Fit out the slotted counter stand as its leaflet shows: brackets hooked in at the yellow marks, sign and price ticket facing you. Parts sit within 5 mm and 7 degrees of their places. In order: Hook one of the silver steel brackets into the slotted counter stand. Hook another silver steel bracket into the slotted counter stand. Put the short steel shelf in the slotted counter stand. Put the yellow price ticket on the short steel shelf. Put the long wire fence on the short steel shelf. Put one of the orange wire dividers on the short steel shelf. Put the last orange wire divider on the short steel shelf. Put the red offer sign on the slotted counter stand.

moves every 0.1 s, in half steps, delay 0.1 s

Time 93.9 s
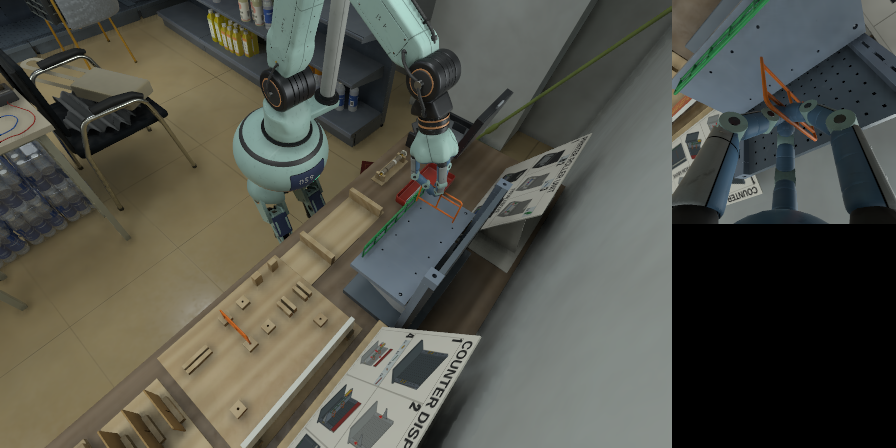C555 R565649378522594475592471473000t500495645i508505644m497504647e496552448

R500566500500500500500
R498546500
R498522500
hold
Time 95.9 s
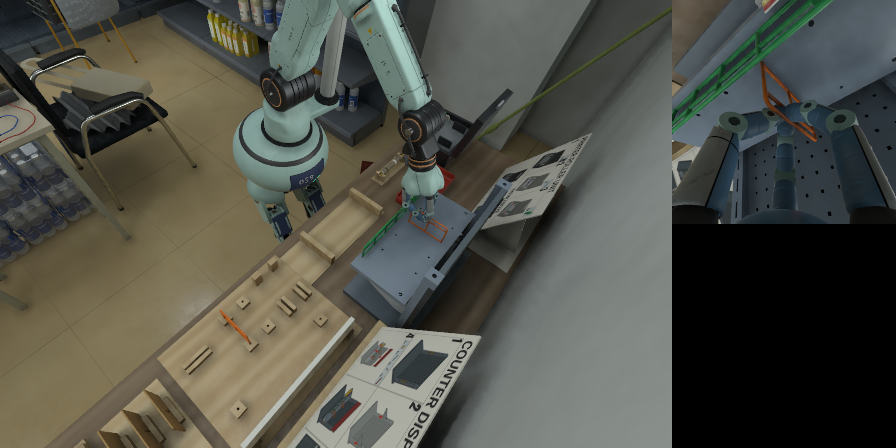C555 R565669378522595476592472473000t500495645i508505644m497504647e503556442

hold
Rt500523484i475486479m531480470
Rt500513490i483490487m521486480
Rt500493498i501501498m498499495
Rt500484501i514508503m481509500
Rt500479502i517511504m479511501
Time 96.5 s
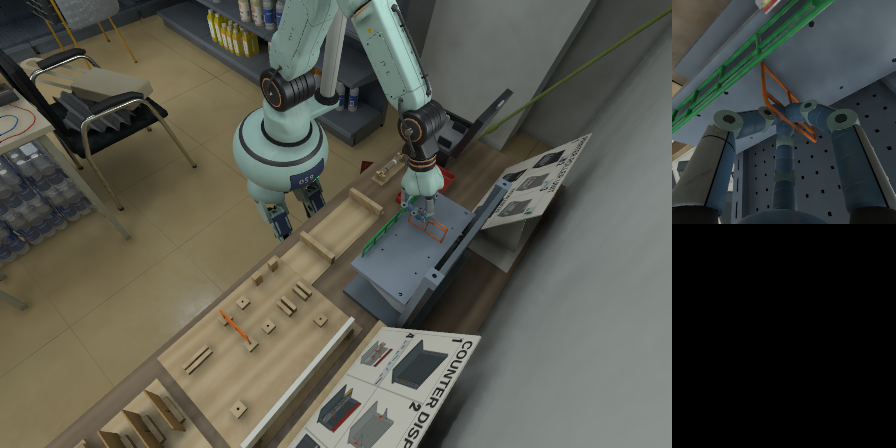C555 R565669378522595476592472473006t500488644i511506643m493505644e503556442

Ri516510504
Rt500492501i507504501
Ri502501500
Rm499500500
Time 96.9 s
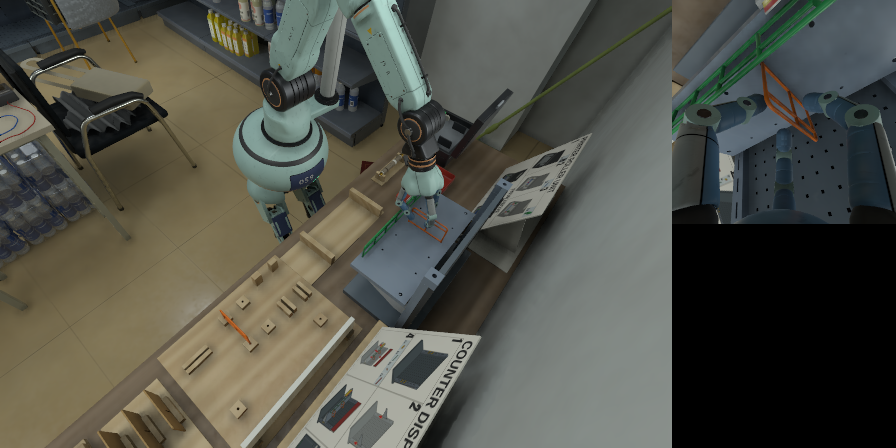C555 R565669378522595476592472473041t500472647i525515647m476514646e503556442

Ri499499500
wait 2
R496478502
R489452506
R469434506
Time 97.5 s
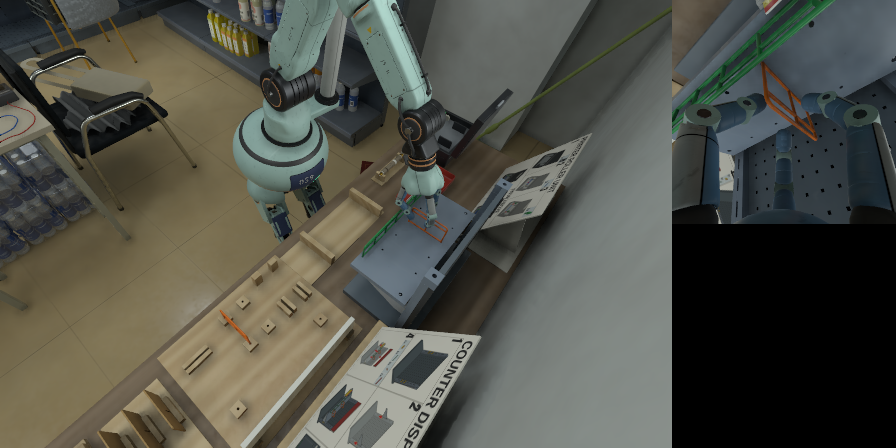C555 R564666379522595476592472473040t500472647i524514647m475514646e500554444

R447432499498500498500
R423458484498500496500
R407494468498500496500
R402518458
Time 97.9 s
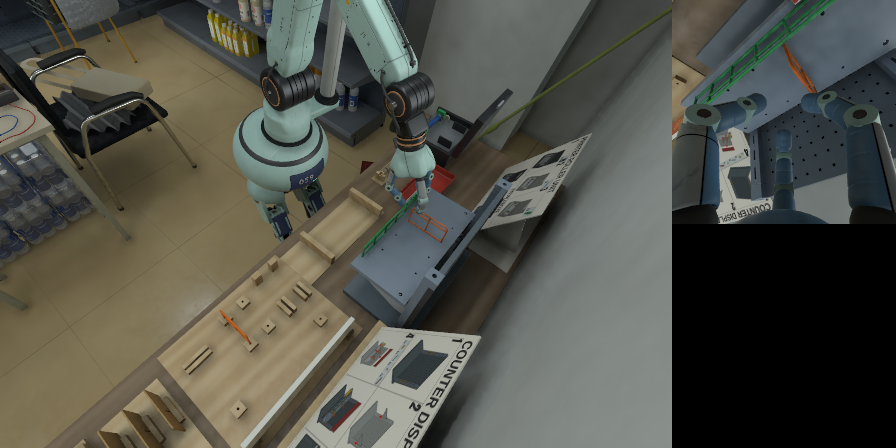C555 R551655377524594475591469473040t500472647i524514647m475514646e490550452

R404530458498500498500
R402536458
R402536456500500500500
R404536458
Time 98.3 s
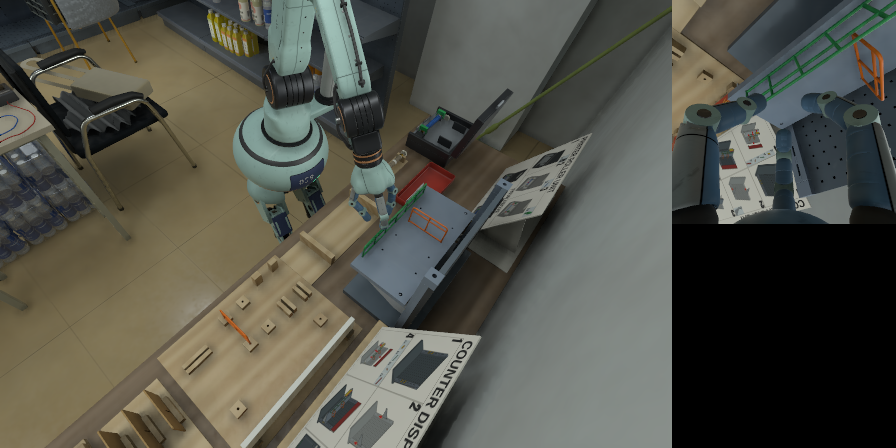C555 R530661368526593474591467473040t500472647i524514647m475514646e488551448

R402536456
R402534458500500500500
R404534458
R402536458
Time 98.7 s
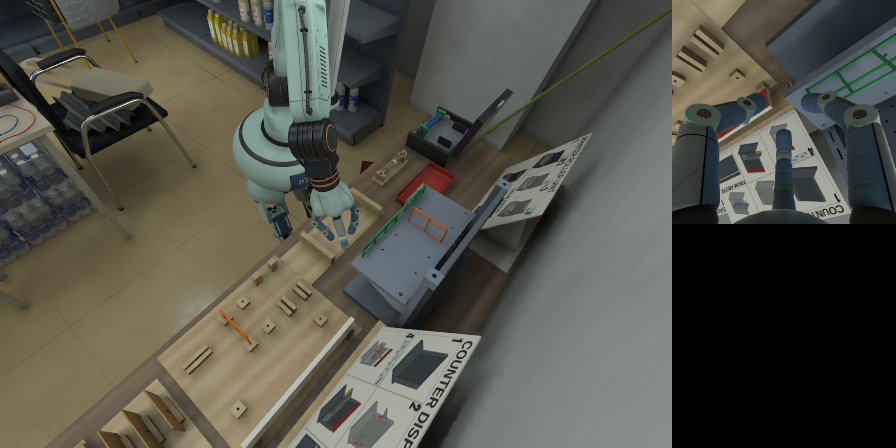C555 R508669359528593475590466473040t500472647i524514647m475514646e486554438

R404536458500498500500
R402536458
R404536460498500500500
R404534460498500498500
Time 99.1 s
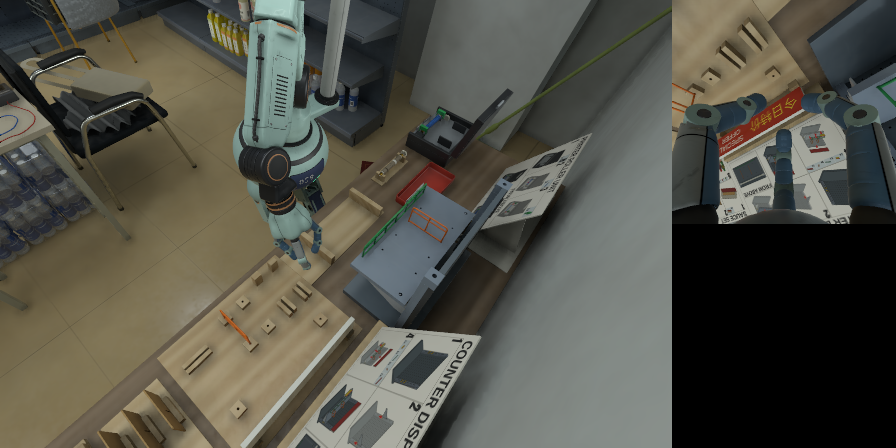C555 R487676349529593476590465474040t500472647i524514647m475514646e479559425

R402534458
R404536458
R404536458498502498500
R406534460
